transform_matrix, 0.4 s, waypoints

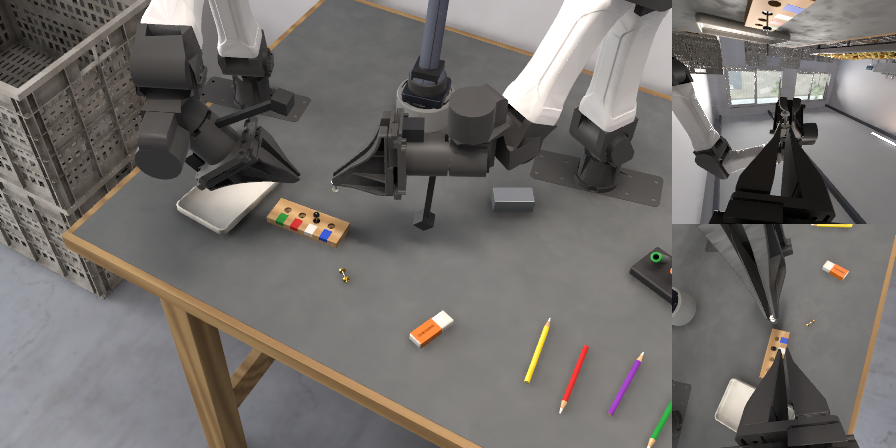R 348 -90 149, -19 56 -81, 95 30 -2, 6. L 319 -30 132, 26 -97 -4, 96 25 12, 9. Camera 1032 262 902, -61 -26 -75, -36 93 -3
right matrix: -0.230 0.954 -0.191 0.348 0.773 0.298 0.560 -0.090 0.591 -0.019 -0.806 0.149; gripper: 0.006
left matrix: 0.106 0.960 0.258 0.319 0.072 0.251 -0.965 -0.030 -0.992 0.121 -0.043 0.132; gripper: 0.009

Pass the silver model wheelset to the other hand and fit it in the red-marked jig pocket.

right matrix: -0.174 0.964 -0.202 0.346 0.776 0.260 0.575 -0.084 0.607 -0.057 -0.793 0.149
left matrix: 0.146 0.962 0.230 0.319 0.006 0.232 -0.973 -0.033 -0.989 0.143 0.028 0.137; gripper: 0.005
